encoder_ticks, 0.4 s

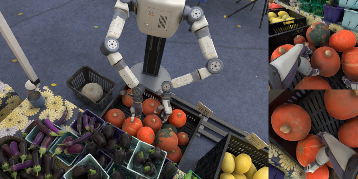R joints 77 5 -119 63 55 -45 -101, 685 -4 698, 92 11 -38, -38 -3 -93, 96, tips 14 -16 120, 23 124 113, 4 124 113, -12 119 113, -28 114 95. L joints 55 38 -94 95 5 -67 152, 603 162 687, 46 -39 -80, -60 -80 4, 37, tips 15 -11 124, 15 -82 125, 6 -44 74, -10 -40 66, -21 -39 59. Torso joints 628. Base. Camera 1269 101 2006, -53 -10 -84, -25 97 5
2921,2100,695,2768,2670,1541,902,96,14,-16,120,23,124,113,4,124,113,-12,119,113,-28,114,95,2670,2479,981,3128,2108,1287,3780,37,15,-11,124,15,-82,125,6,-44,74,-10,-40,66,-21,-39,59,628,0,0,2048

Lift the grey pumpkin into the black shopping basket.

2931,2110,701,2782,2658,1543,916,96,15,-27,115,20,116,118,4,117,119,-12,121,112,-28,117,92,2672,2478,981,3121,2109,1304,3771,38,15,-11,124,15,-83,125,6,-44,74,-10,-40,66,-21,-39,60,628,0,0,2048
